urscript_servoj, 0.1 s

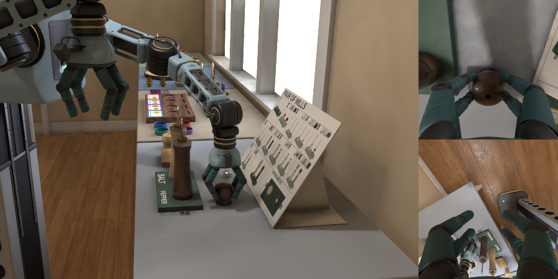R joints 116 95 -89 130 -74 111 51, 314 -361 342, 0 0 -100, -98 21 0, 48, tips 18 -32 131, 19 32 131, -19 32 131, -19 -32 131. L joints 77 -7 -113 41 -82 66 68, 534 -21 31, 0 0 -100, 95 31 0, 36, tips 19 26 130, 19 -26 131, -19 -26 131, -19 26 131. Torso joints 753. Base. Camera 606 -1130 542, -10 95 -31, 99 11 1
servoj([2.0160, 1.6570, -1.5478, 2.2717, -1.2859, 1.9447, 0.8839]) # right
rq_move(145) # right
set_thumb([0.018, -0.032, 0.131]) # right
set_index([0.019, 0.032, 0.131]) # right
set_middle([-0.019, 0.032, 0.131]) # right
set_ring([-0.019, -0.032, 0.131]) # right
servoj([1.3452, -0.1293, -1.9713, 0.7176, -1.4396, 1.1605, 1.1782]) # left
rq_move(173) # left
set_thumb([0.019, 0.026, 0.130]) # left
set_index([0.019, -0.026, 0.131]) # left
set_middle([-0.019, -0.026, 0.131]) # left
set_ring([-0.019, 0.026, 0.131]) # left
set_torso([0.753])
set_base([0.000, 0.000, 0.0000])

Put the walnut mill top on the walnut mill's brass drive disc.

servoj([1.3480, -0.1263, -1.9705, 0.7212, -1.4390, 1.1619, 1.1782]) # left
rq_move(211) # left
set_thumb([0.019, 0.013, 0.127]) # left
set_index([0.019, -0.005, 0.124]) # left
set_middle([-0.019, -0.005, 0.124]) # left
set_ring([-0.019, 0.005, 0.124]) # left
set_base([0.000, 0.000, -0.0001])
